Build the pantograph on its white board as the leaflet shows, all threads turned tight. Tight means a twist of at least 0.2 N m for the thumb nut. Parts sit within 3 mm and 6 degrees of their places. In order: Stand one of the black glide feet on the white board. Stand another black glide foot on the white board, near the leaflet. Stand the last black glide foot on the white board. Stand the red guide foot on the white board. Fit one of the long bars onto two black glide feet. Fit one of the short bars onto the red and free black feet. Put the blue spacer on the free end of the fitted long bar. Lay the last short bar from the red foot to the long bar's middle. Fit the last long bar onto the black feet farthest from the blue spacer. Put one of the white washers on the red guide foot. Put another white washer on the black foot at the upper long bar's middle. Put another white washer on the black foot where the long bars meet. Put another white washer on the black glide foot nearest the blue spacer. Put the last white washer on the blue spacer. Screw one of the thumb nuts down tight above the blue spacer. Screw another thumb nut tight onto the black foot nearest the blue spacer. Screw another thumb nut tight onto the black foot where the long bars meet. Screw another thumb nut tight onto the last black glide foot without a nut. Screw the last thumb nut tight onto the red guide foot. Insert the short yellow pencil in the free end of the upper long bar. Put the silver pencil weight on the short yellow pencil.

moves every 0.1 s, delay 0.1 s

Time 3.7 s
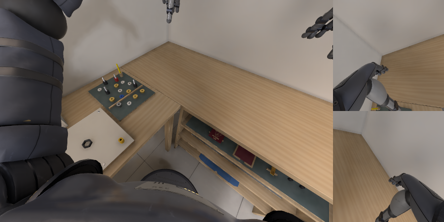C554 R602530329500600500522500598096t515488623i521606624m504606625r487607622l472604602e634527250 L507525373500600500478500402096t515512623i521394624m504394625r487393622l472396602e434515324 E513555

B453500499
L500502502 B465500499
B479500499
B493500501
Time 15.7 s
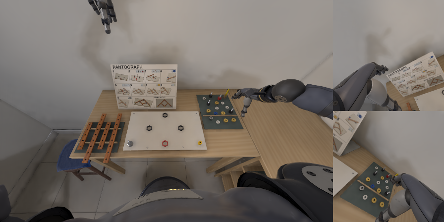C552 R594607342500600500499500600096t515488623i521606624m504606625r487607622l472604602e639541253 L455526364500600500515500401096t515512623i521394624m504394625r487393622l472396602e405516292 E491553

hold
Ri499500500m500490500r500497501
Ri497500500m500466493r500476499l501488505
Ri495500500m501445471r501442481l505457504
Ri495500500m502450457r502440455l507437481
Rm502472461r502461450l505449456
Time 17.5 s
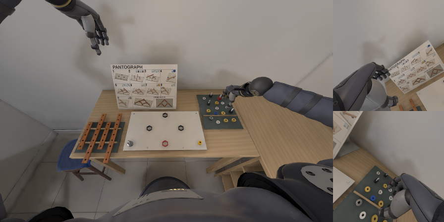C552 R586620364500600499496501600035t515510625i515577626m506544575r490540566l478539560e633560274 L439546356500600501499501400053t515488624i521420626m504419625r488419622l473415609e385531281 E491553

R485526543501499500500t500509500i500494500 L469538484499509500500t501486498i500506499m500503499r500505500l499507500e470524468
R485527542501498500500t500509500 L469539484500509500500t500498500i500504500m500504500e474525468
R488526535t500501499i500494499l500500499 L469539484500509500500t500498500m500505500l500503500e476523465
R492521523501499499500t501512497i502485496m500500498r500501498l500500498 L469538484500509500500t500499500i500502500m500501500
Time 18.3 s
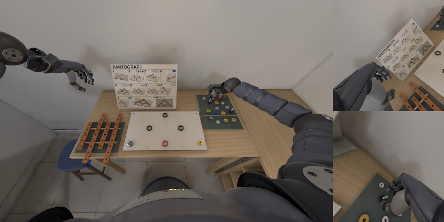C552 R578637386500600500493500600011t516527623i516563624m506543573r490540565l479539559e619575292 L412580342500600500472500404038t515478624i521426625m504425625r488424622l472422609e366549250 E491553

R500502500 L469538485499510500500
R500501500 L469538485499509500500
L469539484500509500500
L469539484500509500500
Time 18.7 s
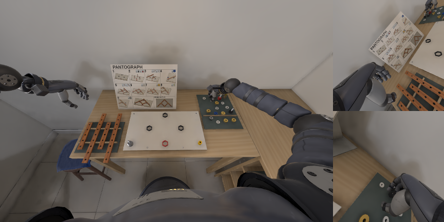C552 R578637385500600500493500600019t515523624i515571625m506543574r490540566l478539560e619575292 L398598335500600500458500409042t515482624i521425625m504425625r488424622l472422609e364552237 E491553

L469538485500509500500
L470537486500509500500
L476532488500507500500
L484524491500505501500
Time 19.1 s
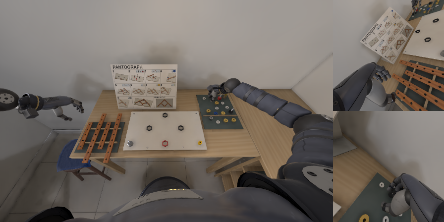C552 R578637386500600500493500600019t515523624i515571625m506543574r490540566l478539560e619575292 L385614328501600500447500415042t515482624i521425625m504425625r488424622l472422609e364554232 E491553

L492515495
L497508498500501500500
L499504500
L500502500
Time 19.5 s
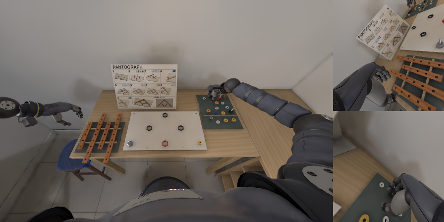C552 R578637386500600500493500600019t515523624i515571625m506543574r490540566l478539560e619575292 L383618327500600500445500417042t515482624i521425625m504425625r488424622l472422609e363554231 E491553

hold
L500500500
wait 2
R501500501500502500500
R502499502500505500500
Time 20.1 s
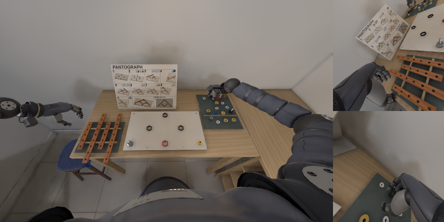C552 R578637386500600500493500600019t515523624i515571625m506543574r490540566l478539560e619575292 L383619327500600500445500417042t515482624i521425625m504425625r488424622l472422609e364554232 E491553

R504499504500510500500
R506499507500513500500
R507498508500515500500
R508498508500517500500
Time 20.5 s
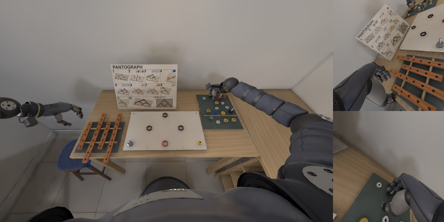C552 R580637388500600500510500600019t515523624i515571625m506543574r490540566l478539560e617577294 L383619327500600500445500417042t515482624i521425625m504425625r488424622l472422609e364554232 E491553

R508498508500518500500
R508498509500517500500
R507498509500517500500
R507499509500517499500
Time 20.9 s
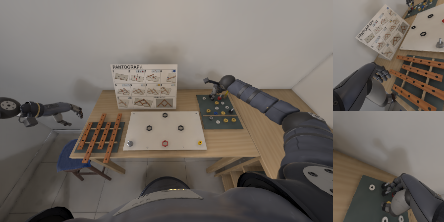C552 R584636392499600500536500593019t515523624i515571625m506543574r490540566l478539560e613579298 L383619327500600500445500417042t515482624i521425625m504425625r488424622l472422609e364554232 E491553

R508500508500517499500
R508500508500517500500
R507499508500517500500
R507500508500516500500
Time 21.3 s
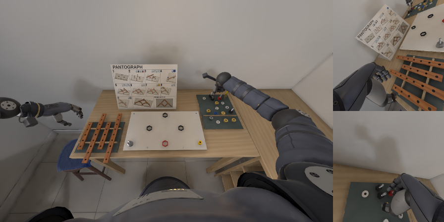C552 R587636395499600500559500581019t515523624i515571625m506543574r490540566l478539560e607580302 L383619327500600500445500417042t515482624i521425625m504425625r488424622l472422609e364554232 E491553

R505501506500512500500
R503501504500507499500
R502502502500504499500
R501503500500502500500
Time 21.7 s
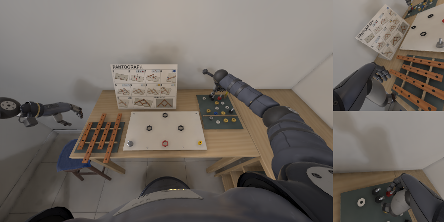C552 R589636398500600500571500570019t515523624i515571625m506543574r490540566l478539560e603581305 L383619327500600500445500417042t515482624i521425625m504425625r488424622l472422609e364554231 E491553

R500503500
R500502500
hold
hold
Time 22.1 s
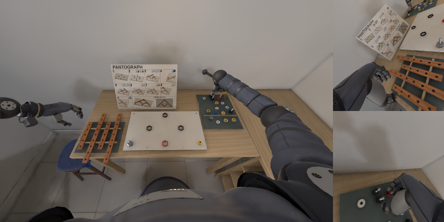C552 R589637398500600500572500570019t515523624i515571625m506543574r490540566l478539560e602581305 L383619327500600500445500417042t515482624i521425625m504425625r488424622l472422609e364554232 E491553

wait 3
R500507500500498500500e501499500
R501515500500495500500
R501520500500495500500
R501522499500496500500
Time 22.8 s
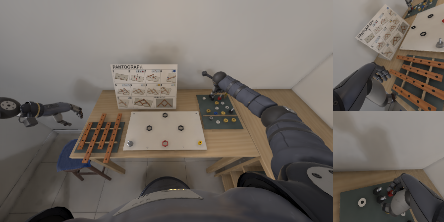C552 R590642398500600500569500573019t515523624i515571625m506543574r490540566l478539560e602582305 L383619327500600500445500417042t515482624i521425625m504425625r488424622l472422609e364554232 E491553

R500518500
R500512500
R499506500
R500503500
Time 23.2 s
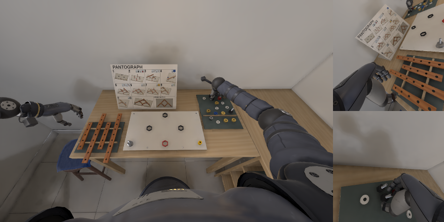C552 R590649398500600500567500575019t515523624i515571625m506543574r490540566l478539560e601584304 L383619327500600500445500417042t515482624i521425625m504425625r488424622l472422609e364554232 E491553

hold
hold
R500500499t500504500i500496500
Rt500511500i501488500
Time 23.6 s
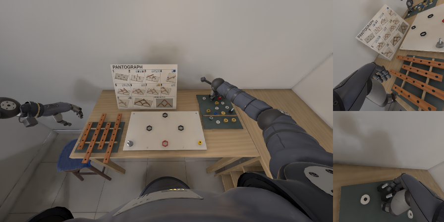C552 R590649398500600500567500575019t515523624i515571625m506543574r490540566l478539560e601585304 L383619327500600500445500417042t515482624i521425625m504425625r488424622l472422609e364554232 E491553

Rt501505499i501495499r500500499l501500499
Rt500501500i500498500r500499500l501500500
Rt500501499i500496499
Rt500510498i501488497m500500498r500500498l500500499
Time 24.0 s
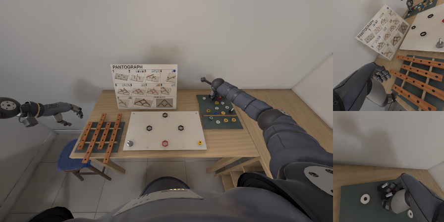C552 R590649398500600500567500574010t515528624i515564625m506544574r490540566l479539559e601585304 L383619327500600500445500417042t515482624i521425625m504425625r488424622l472422609e364554232 E491553

Rt502518495i503480494m500500497r500500497l500500497
Rt502521494i503480493m500500497
Rm500500497r500500497l501500497
Rm500500497r500500497
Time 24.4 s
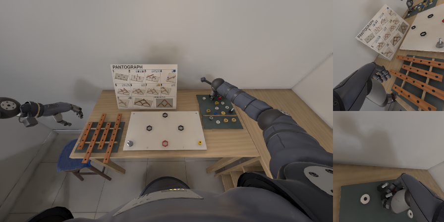C552 R590649398500600500567500574007t515530624i515561625m506544571r490540563l479540556e601585304 L383619327500600500445500417042t515482624i521425625m504425625r488424622l472422609e364554232 E491553

Rm500500497l501501498
Rm500500497r500500497l500500498
hold
Rt502520493m500500497r500501497l500500498
R500496500
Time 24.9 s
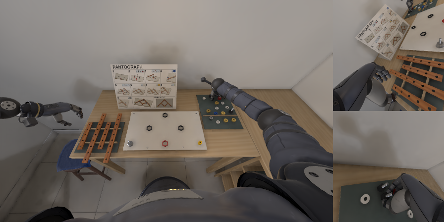C552 R590649398500600500567500574007t515530624i515561625m507544567r490540559l479540553e601585304 L383619327500600500445500417042t515482624i521425625m504425625r488424622l472422609e364554232 E491553

R500490500m500500497l500501498
R499480500
R495473497m500501498r499501499
R483469490500499500500
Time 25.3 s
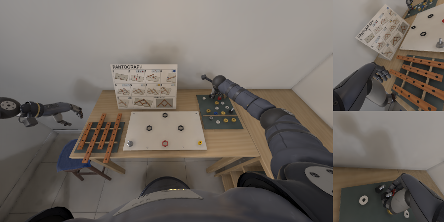C552 R588641397500600500567500575007t515531624i515561625m507544564r490541557l479541552e603582304 L383619327500600500445500417042t515482624i521425625m504425625r488424622l472422609e363554231 E491553

R471471483500498500500l500501499e508491499
R461482479500497500500r500501499
R457493476
R454499475499498500500
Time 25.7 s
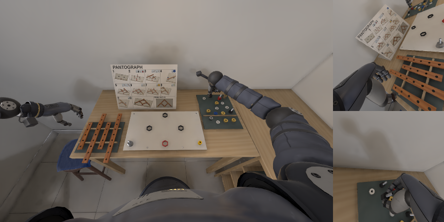C552 R573633389500600501564499577007t515531624i515561625m507545563r490542556l478542551e605581303 L383619327500600500445500417042t515482624i521425625m504425625r488424622l472422609e364555232 E491553

R454500475499497500500
R454500474499497500500e489507505
R454499474500497500500e486507506
R454499475e482509507
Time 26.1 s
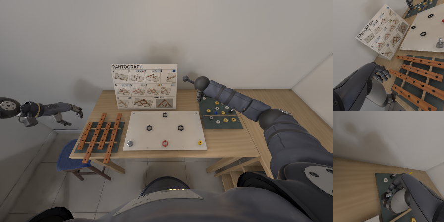C552 R552632377500600501561499579007t515531624i515561625m507545563r490542556l478542551e600585305 L383619327500600500445500417042t515482624i521425625m504425625r488424622l472422609e364554232 E491553

R455500475499498500500e479510507
R455500475499497500500e477510508
R455500475500497500500e475510508
R455500475500497500500e472510508
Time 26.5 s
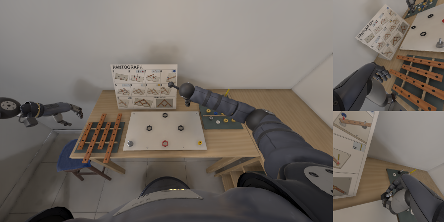C552 R532632366500600501558499582007t515531624i515561625m507545563r490542556l478542551e590589308 L383619327500600500445500417042t515482624i521425625m504425625r488424622l472422609e364554232 E491553

R454500475e469510507
R454500474499498500500e467510506
R455500474499497500500e466509505
R455500475500497500500e464508504
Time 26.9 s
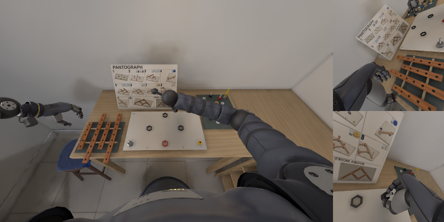C552 R512633354500600500555500584007t515531624i515561625m507545563r490542556l478542551e575594311 L383619327500600500445500417042t515482624i521425625m504425625r488424622l472422609e364555232 E491553

R455499475500497500500e462508503
R454499475e462498507
R454499475500498501500e463485513
R456500476500497501500e463480513
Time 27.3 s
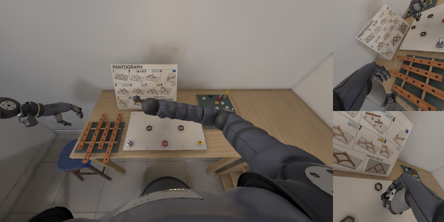C552 R491632343500600500552500586007t515531624i515561625m507545563r490542556l478542551e558592314 L383619327500600500445500417042t515482624i521425625m504425625r488424622l472422609e364554232 E491553

R459501477499497500500e463484508
R469502482e470487505 L501500500
R481503488500499500500e481489504
R491504495e491492503
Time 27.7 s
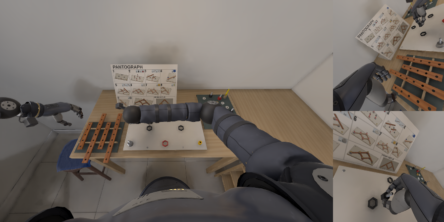C552 R478633335501600500549499587007t515531624i515561625m507545563r490542556l478542551e545586317 L383619327500600500445500417042t515482624i521425625m504425625r488424622l472422609e364554232 E491553

R497504498e497494502
Re499495502
R500501500e500494503
hold
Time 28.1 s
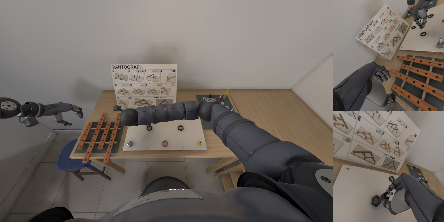C552 R476634334500600500549500587007t515531624i515561625m507545563r490542556l478542551e544584318 L383619327500600500445500417042t515482624i521425625m504425625r488424622l472422609e364555232 E491553

R500500500
hold
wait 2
R499507499
R498515498
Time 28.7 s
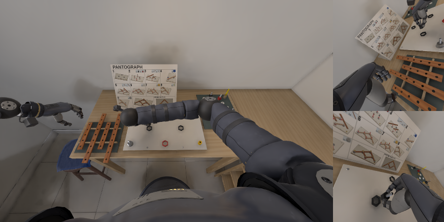C552 R476635334500600500549500587007t515531624i515561625m507545563r490542556l478542551e544584318 L383619327500600500445500417042t515482624i521425625m504425625r488424622l472422609e364555232 E491553

R497518498500501501500
R497518499
R498514499
R499508499
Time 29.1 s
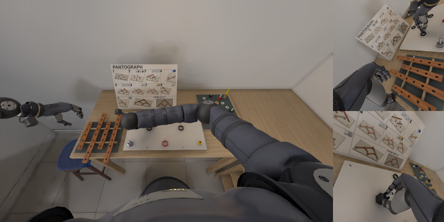C552 R475643334500600500550500587007t515531624i515561625m507545563r490542556l478542551e543588316 L383619327500600500445500417042t515482624i521425625m504425625r488424622l472422609e364555232 E491553

R500506500
R501506500
R501505500
R500504500
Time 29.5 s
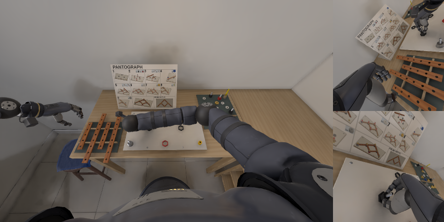C552 R475646333500600500550500587007t515531624i515562625m507545563r490542556l478542551e543589315 L383619327500600500445500417042t515482624i521425625m504425625r488424622l472422609e364554232 E491553

R500504500
R500504500
hold
hold
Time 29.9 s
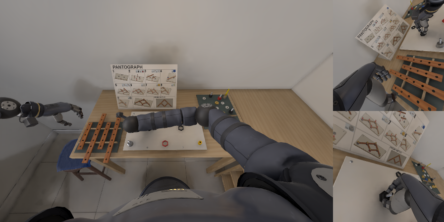C552 R475647334499600500550500587007t515531624i515562625m507545563r490542556l478542551e542589315 L383619327500600500445500417042t515482624i521425625m504425625r488424622l472422609e364555232 E491553

hold
Rt501510497i502490497
Rt501500500i500500501
Rt500499500i500502500
Rt500497500i500503500
hold
Rt500498500
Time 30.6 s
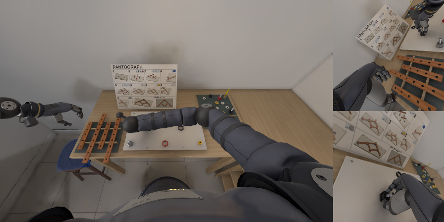C552 R475647333500600500550500587012t515527624i515565625m507545563r490542556l478542551e542590315 L383619327500600500445500417042t515482624i521425625m504425625r488424622l472422609e364555232 E491553

Rt500499500
Rt500501500i499501500
Rt500501500
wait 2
R501493500e500494503
R501484500t500496500i500504500m500500501r500500501l500500501e501490506
R504472502t500495500i500505500m500498504r500499504l500498504
